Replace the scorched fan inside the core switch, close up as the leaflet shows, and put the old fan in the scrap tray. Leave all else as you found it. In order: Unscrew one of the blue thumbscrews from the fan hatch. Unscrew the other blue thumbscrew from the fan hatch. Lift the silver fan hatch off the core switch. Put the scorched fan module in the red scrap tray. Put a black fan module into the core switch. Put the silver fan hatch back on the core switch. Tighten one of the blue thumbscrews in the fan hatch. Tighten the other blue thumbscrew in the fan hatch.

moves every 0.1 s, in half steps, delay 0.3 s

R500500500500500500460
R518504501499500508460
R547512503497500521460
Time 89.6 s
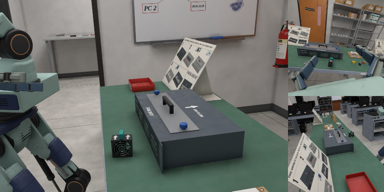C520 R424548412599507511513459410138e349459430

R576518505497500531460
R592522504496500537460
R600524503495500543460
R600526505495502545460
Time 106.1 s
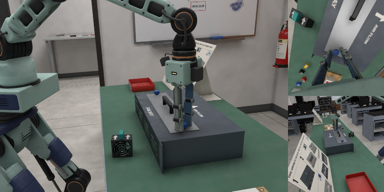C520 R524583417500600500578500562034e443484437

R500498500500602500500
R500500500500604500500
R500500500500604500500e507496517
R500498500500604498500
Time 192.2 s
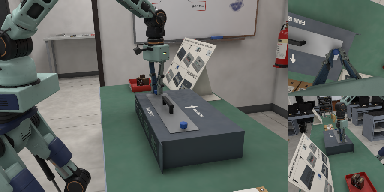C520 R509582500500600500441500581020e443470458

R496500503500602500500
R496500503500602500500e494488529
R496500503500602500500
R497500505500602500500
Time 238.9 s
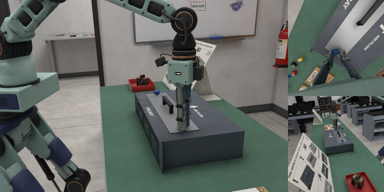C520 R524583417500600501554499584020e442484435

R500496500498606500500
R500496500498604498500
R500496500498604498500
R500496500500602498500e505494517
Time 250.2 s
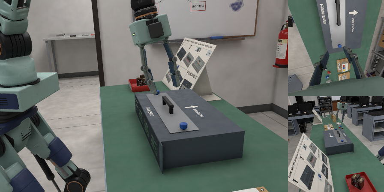C520 R511555423523597490592482536060e417452452

hold
hold
hold
hold
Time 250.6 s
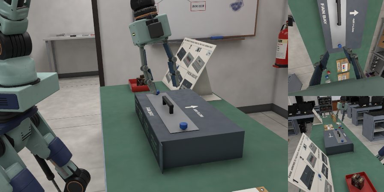C520 R511555423523597490592482536060e417452452

hold
hold
hold
hold
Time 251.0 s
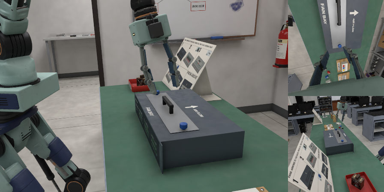C520 R511555423523597490592482536060e418452452

done
